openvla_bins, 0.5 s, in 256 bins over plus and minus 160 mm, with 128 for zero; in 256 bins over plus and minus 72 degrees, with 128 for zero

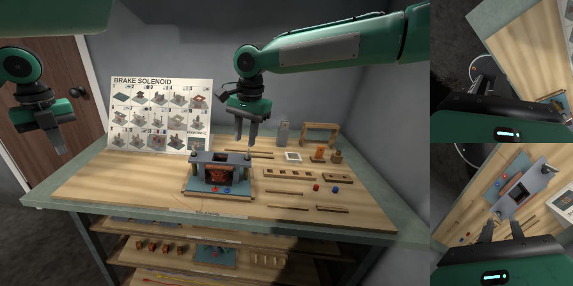R 85 -11 555, -1 86 51, -74 -35 57, 36. L -401 16 510, 0 86 51, 75 -34 56, 0. Base. Camera 448, 0 -86 -50

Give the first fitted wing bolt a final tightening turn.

136 155 142 128 123 124 83 128 128 128 128 128 128 0 128 128 128
